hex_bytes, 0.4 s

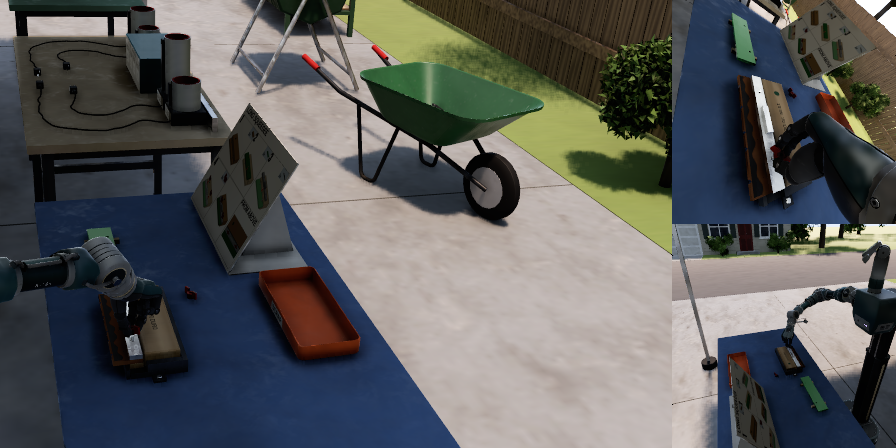R -307 926 1419, 2 100 3, 31 -3 95, 7, tips 16 35 124, 24 58 125, 7 56 125, -10 42 56, -22 41 51. Base. Camera 999, 4 43 90, 100 -8 0

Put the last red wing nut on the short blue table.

6D369072572161DA11FFF800800800800800800800800800800800800800800800800800800
